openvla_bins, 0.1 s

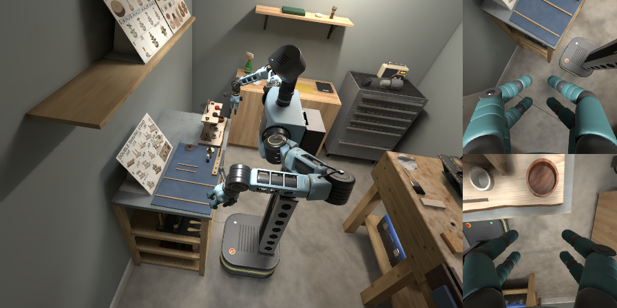R 19 -334 1861, -9 72 68, 19 -66 73, 60, tips 19 -38 131, 19 39 131, -19 39 131, -19 -39 131. L -45 177 923, -31 48 82, 90 -12 42, 21, tips 19 18 131, 19 -19 131, -19 -19 131, -19 18 131. Base. Camera 1155, 11 -73 -67

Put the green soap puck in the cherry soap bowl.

127 141 114 126 141 142 130 128 126 128 128 129 128 128 129 128 128 127 128 128 128 128 128 128 128 48 128 128 128 128 128 128 128 128 128 128 128 128 128 128 128
